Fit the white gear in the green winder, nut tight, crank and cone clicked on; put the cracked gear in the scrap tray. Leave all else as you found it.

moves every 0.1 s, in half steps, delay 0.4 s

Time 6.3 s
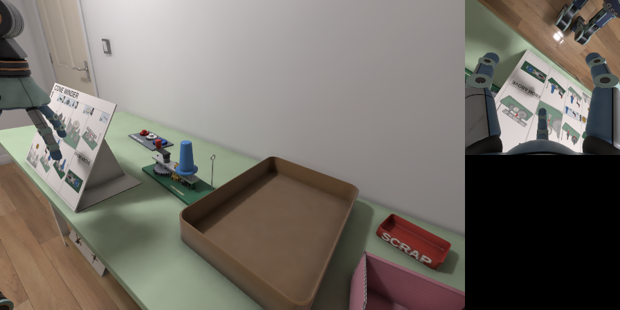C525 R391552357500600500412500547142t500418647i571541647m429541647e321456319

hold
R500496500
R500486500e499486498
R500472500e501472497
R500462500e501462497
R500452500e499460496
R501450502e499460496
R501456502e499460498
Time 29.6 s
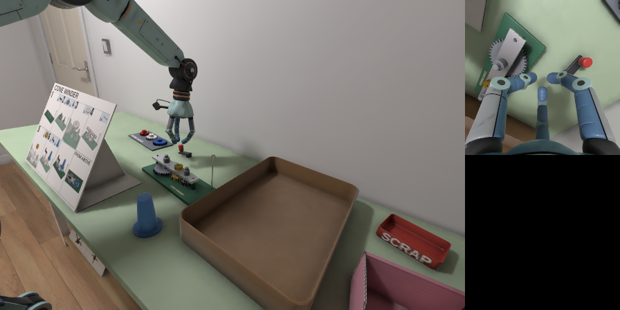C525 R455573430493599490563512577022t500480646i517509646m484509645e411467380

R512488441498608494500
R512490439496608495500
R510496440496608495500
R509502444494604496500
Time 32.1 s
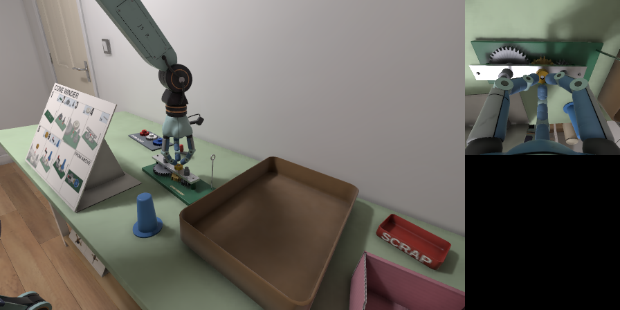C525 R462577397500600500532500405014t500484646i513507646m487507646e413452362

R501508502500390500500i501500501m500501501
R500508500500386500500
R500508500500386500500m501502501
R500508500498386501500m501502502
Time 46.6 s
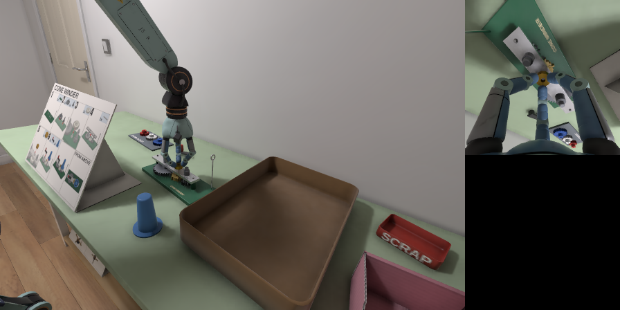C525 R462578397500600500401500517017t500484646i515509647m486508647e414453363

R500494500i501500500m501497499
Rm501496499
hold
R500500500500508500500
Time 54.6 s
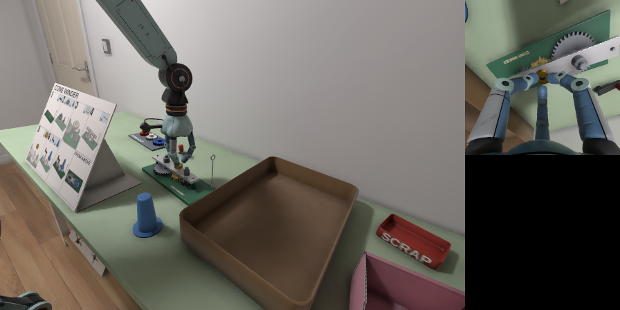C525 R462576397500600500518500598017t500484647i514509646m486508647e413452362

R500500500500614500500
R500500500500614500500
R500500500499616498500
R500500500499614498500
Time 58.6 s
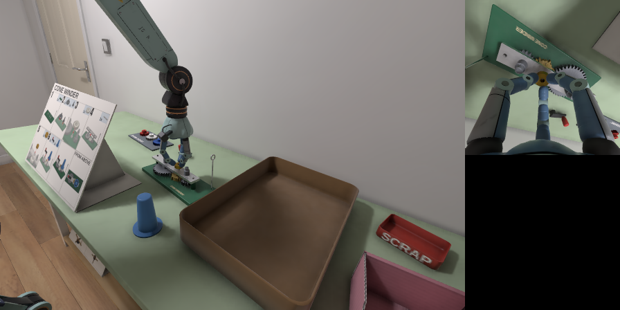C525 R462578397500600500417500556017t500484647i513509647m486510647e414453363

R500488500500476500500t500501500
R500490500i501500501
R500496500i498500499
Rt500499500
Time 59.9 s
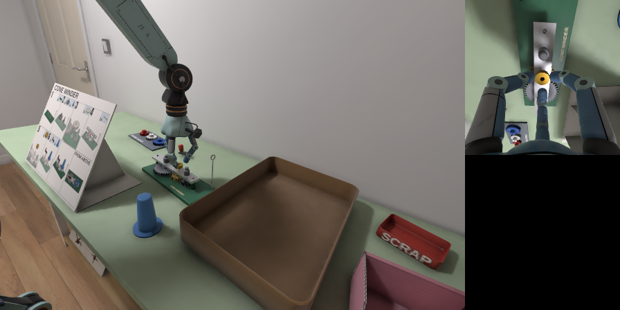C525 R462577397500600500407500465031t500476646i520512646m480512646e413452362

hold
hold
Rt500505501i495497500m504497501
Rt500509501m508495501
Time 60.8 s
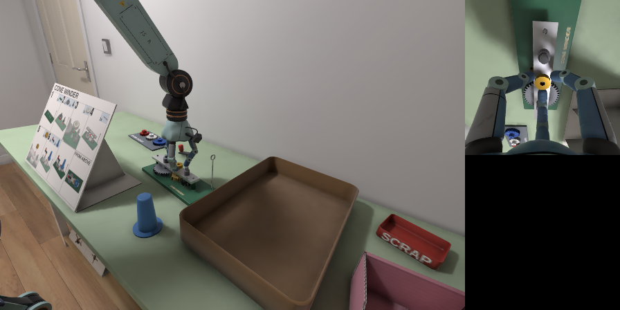C525 R462580397500600500407500464028t500479647i519511647m481511647e414454363

Ri489494494m512493494
hold
hold
R500494500i489495495
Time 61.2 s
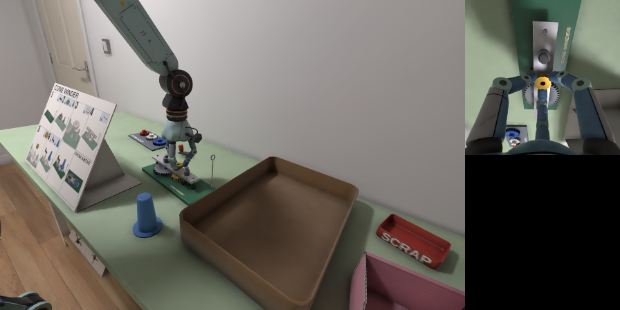C525 R462580397500600500407500464022t500481647i517509647m483510647e414454363

R500488500
R500490500
hold
hold
R509486508
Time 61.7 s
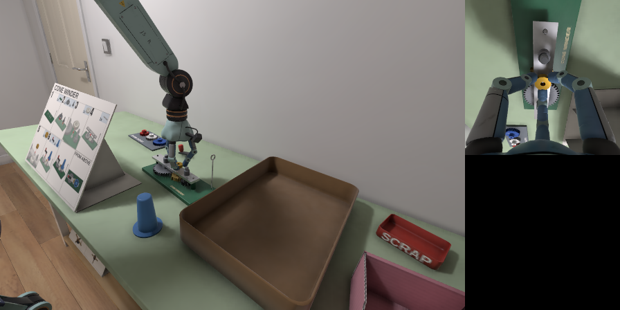C525 R462580397500600500407500464021t500482646i517509646m484510646e414454363

R523476520500502500500
R548492539500506500500
R569520557500508500500m511492494
R580536564500508500500i488494494m512491493
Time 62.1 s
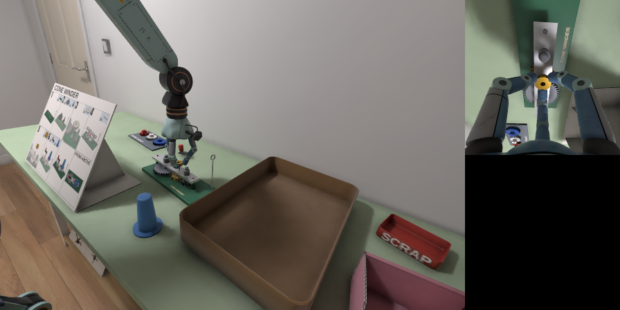C525 R462578397500600500407500464021t500482646i517509646m484510647e414453363

R579542562500510500500
R572550559501510497500t500511495i487493493m514491492
R561556552501508497500t500512494i485492492m515490491
R540556531t500513494m516490491
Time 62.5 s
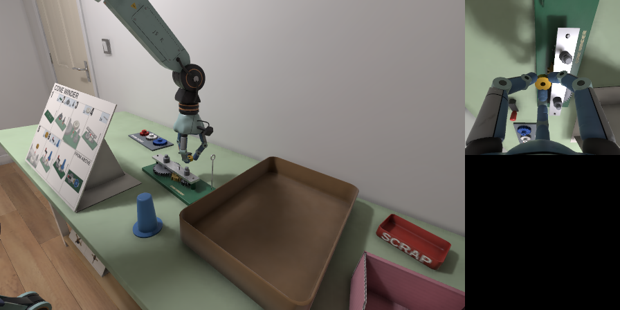C525 R472577405500600500405500468021t500482646i516509646m483510647e418460366

R516548511
R503528503
Rt500510496i487494494m514491493
Rt500509496i489494495m512492494
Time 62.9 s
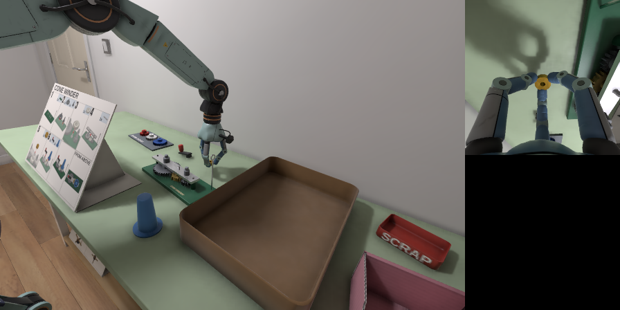C525 R488588418499600499403499474021t500482646i516509646m483509646e428484373

Rt500508496i490495495m511493494
Rt500507497i492496496m509494496
R500502500t500502499i497499499m503498499
Rt500499500i501500500m499500500
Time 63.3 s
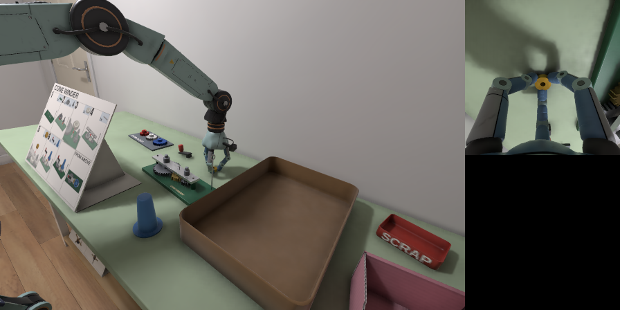C525 R490594420500600500403500475021t500482646i516509646m483509646e429491374

Rt500497500i502501500m497501500
Rt500495500i504502500m496502500
Rt500482500i515509500m485509500
Rt500481500i517510500m480512499
Rt500486500i513508500m480512499
Rm485510499
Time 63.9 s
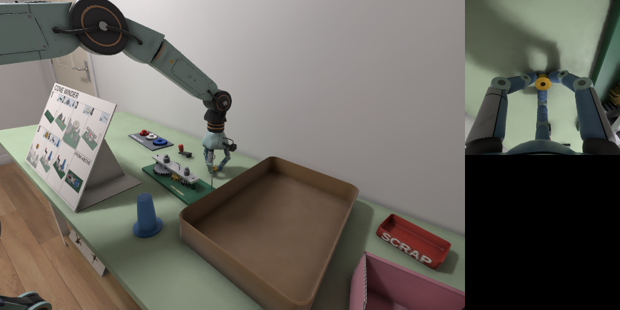C525 R490594420500600500403500475025t500480646i518510646m482510647e429491374

Rm497502500
Rm504498501
Rt500507499i492495499m509495500
R500496500t500516496i481489494m519489496
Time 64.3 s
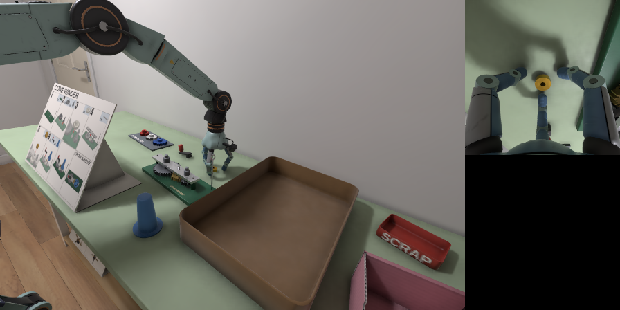C525 R490595420500600500403500475061t500461646i533519646m465520646e429491374

R500478500500502500500t500521493i474485489m525485491
R497458499500510500500t500494501i507504501m497501501
R482446491500542500500
R467442483500576500500m485509505
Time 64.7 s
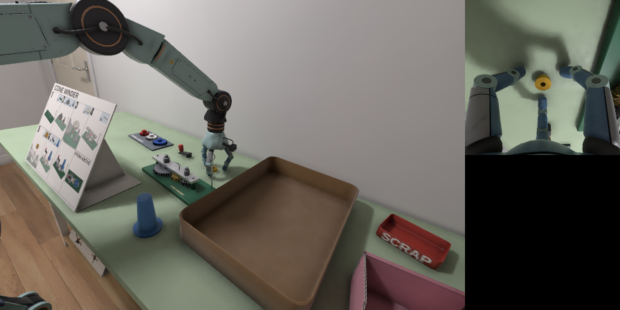C525 R490594420500600500403500475063t500461646i533519646m464521646e429491374

R459452478500594500500i508505502
R457468478500602500500
R455478479500604500500t500499500
R455482479501602502500
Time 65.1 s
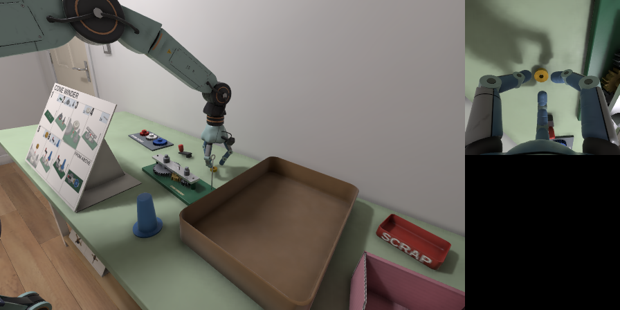C525 R488587419500600500401500489047t500467645i526515645m472516645e427483373

R457482476501604502500
R457482476499606503500
R455484479498604501500
R457484478498604501500
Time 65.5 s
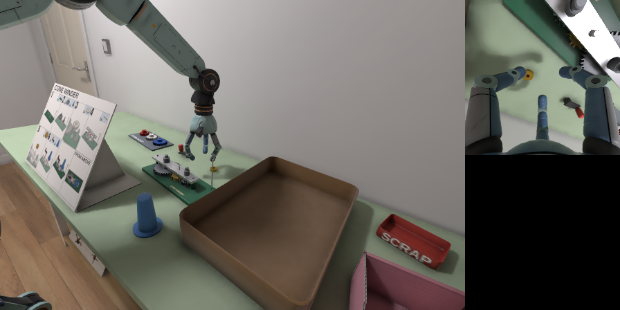C525 R480579415501600500415500552062t500461646i534520646m466520646e421468370

R457484476501602502500
R459488478501598502500
R467498483500578500500
R477504488500554500500
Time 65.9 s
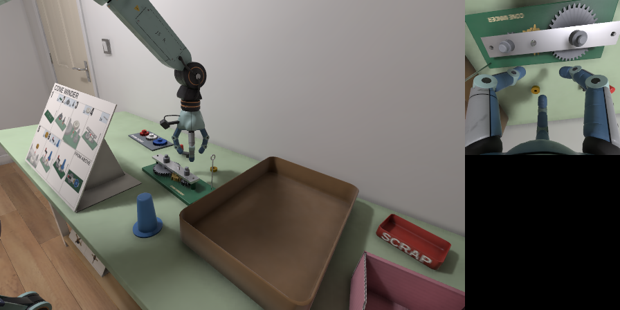C525 R469575409501600500488500599062t500461646i534520646m466520646e415458367

R487504494499530503500
R497502499498510501500
R500502500500502500500
hold
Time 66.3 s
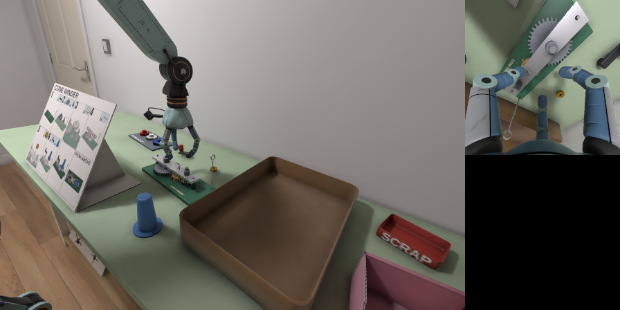C525 R461572404500600500551499586062t500461646i534520646m466520646e410451364

hold
hold
R500522500
R500546500
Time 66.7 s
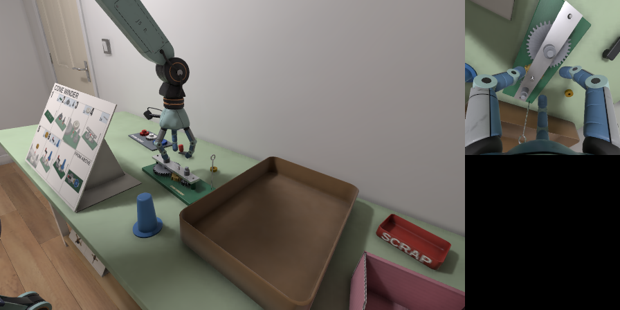C525 R459573403500600500567500574062t500461646i534520646m466520646e410451364

R499556503
R501550502
R500530500
hold
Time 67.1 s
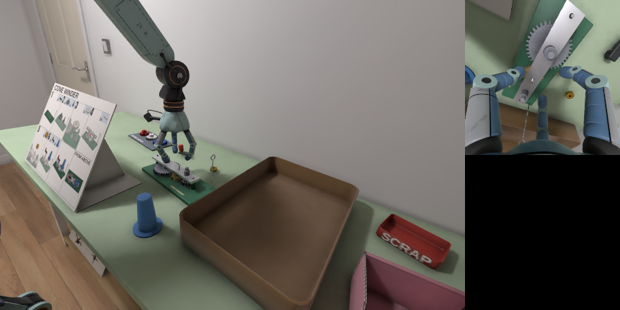C525 R459575403500600500567500574062t500461646i534520646m466520646e411452365

hold
hold
Rt500505500i495497500m505497500
Rt500511500i490494500m510494500
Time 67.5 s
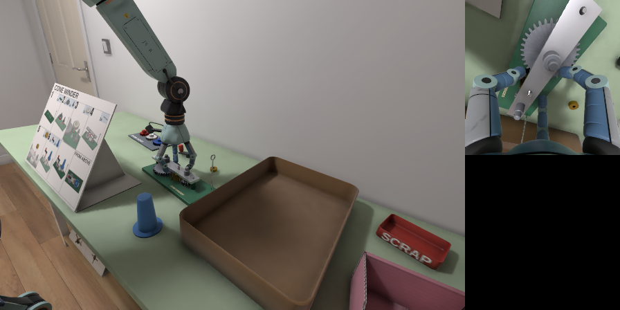C525 R459585404500600500567500575062t500461646i534520646m466520646e414457368

Rt500511500i490494500m510494500
Rt500511500i490494500m510494500
Rt500501499i499499499m501500499
Rt500505498i497497498m503497498
Rt500509496i493495496m507495496
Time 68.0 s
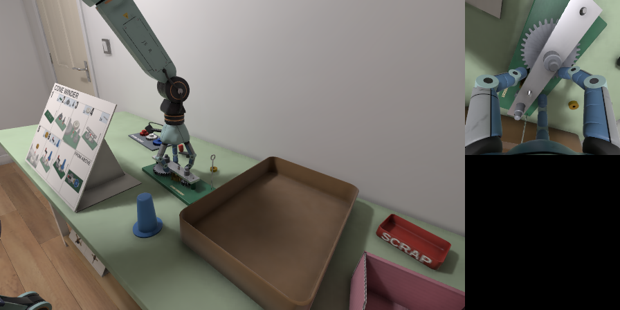C525 R459585403500600500567500575054t500465646i530518647m470518646e414457368

Rm506495497
R500500500t500512496i492494497m507494497
Ri495494498m505494498
Ri496493498
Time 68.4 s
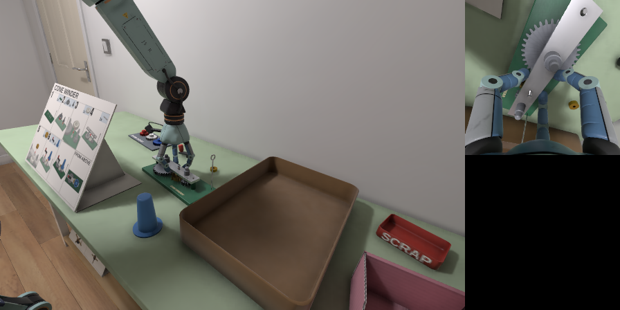C525 R459585403500600500567500575043t500467647i524515646m476515646e414457368

Rt500511497i497493498m504493498
hold
R500498500
R500484500
R500468500i498493498m503493498
R500456500
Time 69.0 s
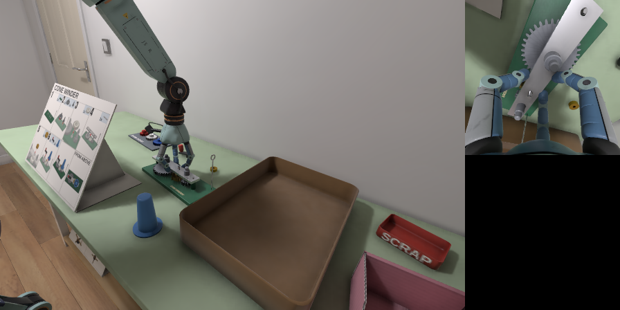C525 R459585403500600500567500575038t500468646i520514645m479514645e414457368

R501454504
R512458517m502492498
R524466534
R539490555i499493499m501492499
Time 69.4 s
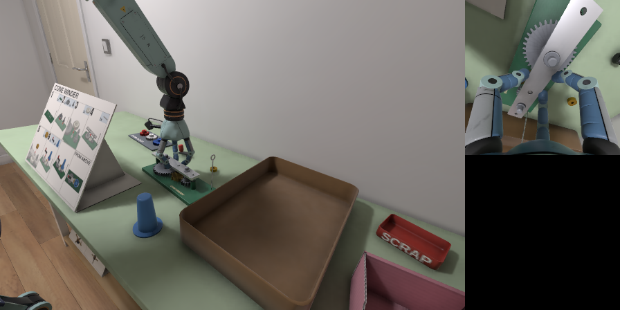C525 R459580403500600500567500575038t500468647i521513645m479513645e413455367

R554514569
R569528562
R580530545
R588532524
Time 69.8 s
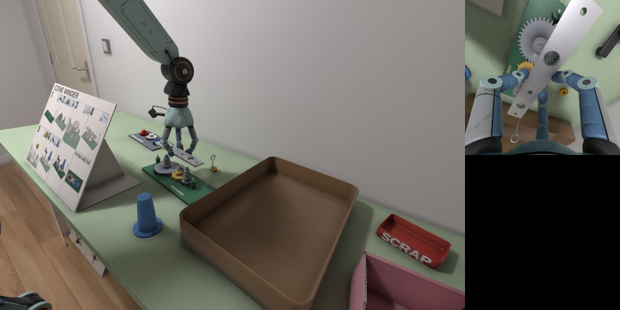C525 R462572409500600500567500575038t500468647i521513645m479513645e411453366

R587532508
R566530502
R544526498
R521516500
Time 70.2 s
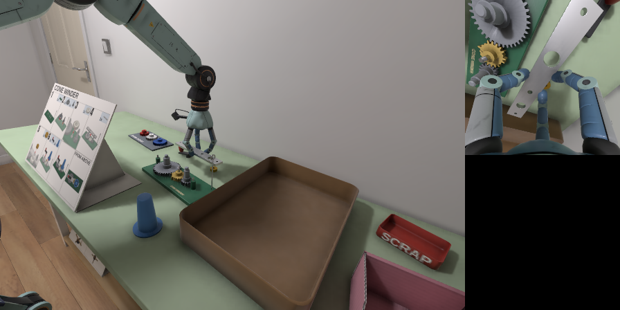C525 R478578421499600500567501575038t500468647i521513645m478513645e420470373

R509506501t500513496i500492499
hold
R502500499
hold
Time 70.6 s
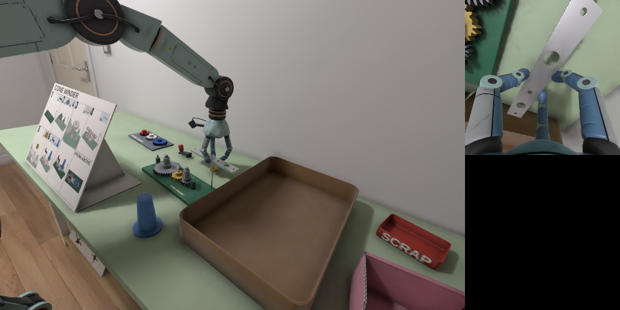C525 R490584422499600500567501575038t500468647i521513645m478513645e428486373

hold
R500512500
R500528500
R500534500
R498530501
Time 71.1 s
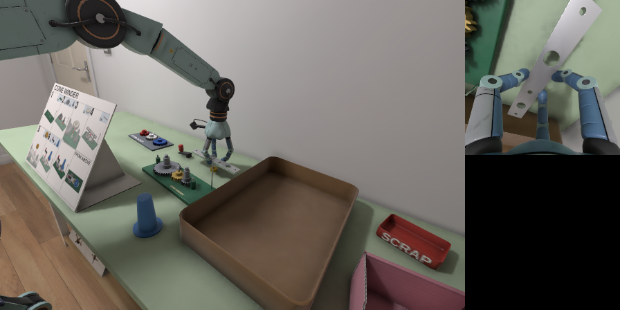C525 R491585422500600500567500575038t500468647i521513646m479513645e428488373

R498518501
hold
hold
Rt500510497i499496499m502495499
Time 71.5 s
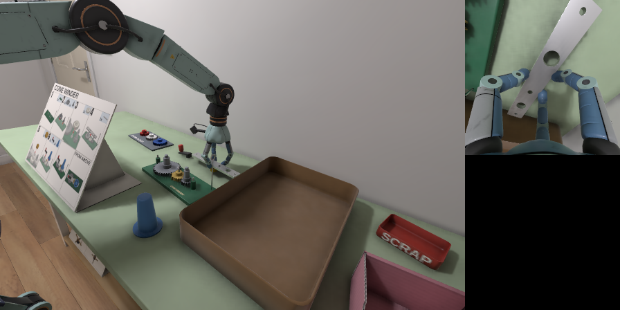C525 R491590422500600500567500575038t500468647i521513646m479513645e429491374

Rt500503499i500498499m500498499
Rt500499500i501500500m499500500
Rt500497500i503501500m497501500
Rt500495500i505502500m495502500
Rt500491500i513506501m488506501
Rt500495500i512506501m488506501
Rt500499500i508504501m492504501
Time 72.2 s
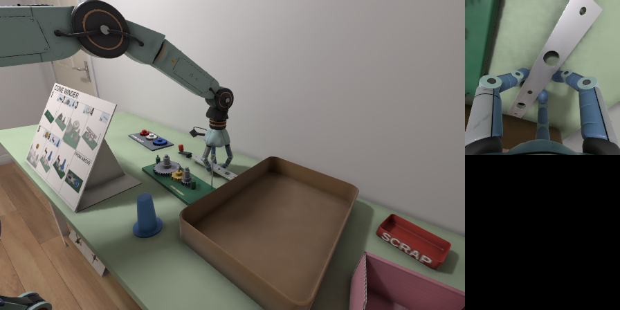C525 R491592422500600500567500575040t500466647i521513645m478514645e429492374

hold
R503498503
R506492504
R503474503
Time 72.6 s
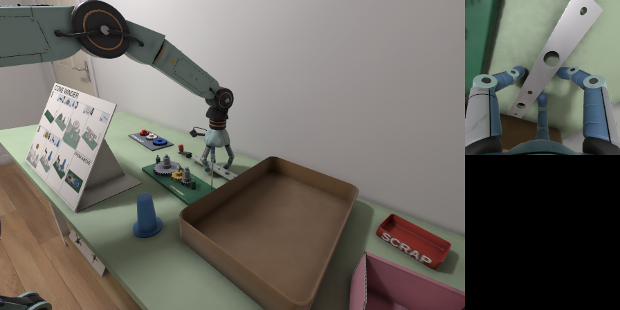C525 R491592422500600500567500575061t500459647i532519646m468519646e429492374

R501460502
R500472500
hold
hold
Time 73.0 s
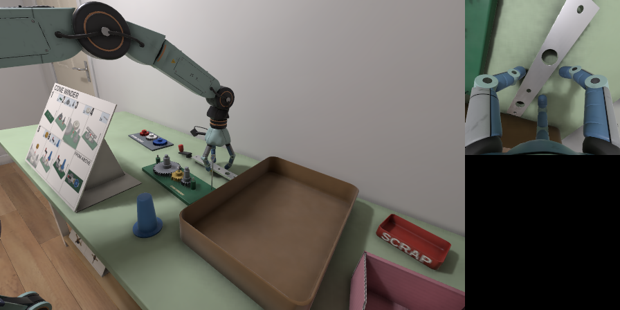C525 R492591422500600500567500575062t500461647i534519647m466520647e429493374

hold
R491480492500496500500t500507500i495497500m505497500
R480460483500490500500t500513500i490494500m510494500
R457454466500480500500i490494500m510494500
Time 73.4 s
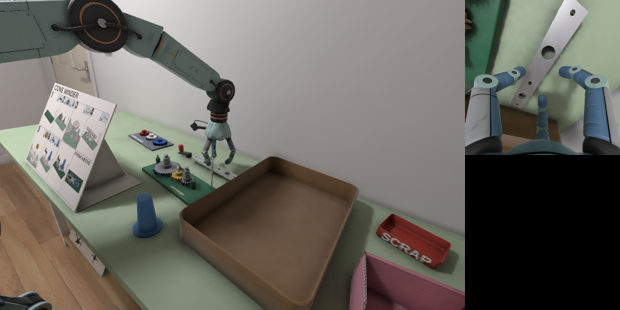C525 R492586423500600500567500575062t500461647i534519647m466520647e429489374

R436460447498470501500t500505498i494497498m506497498
R428464439498464501500t500516493i480488491m520488491
R427468438501462502500t500505498i494497498m506497498
R428472439499464503500t500514495i484491493m516491493
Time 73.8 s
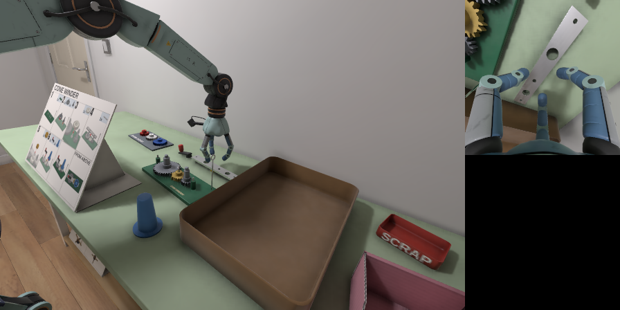C525 R489581420500600500562500578048t500469647i528516647m472516647e427483373

R431478443498466501500t500493503i507504504m493504504
R445490455498472501500t500493503i508505504m492505504
R464502468499482503500t500490504
R482508485499490503500t500496502
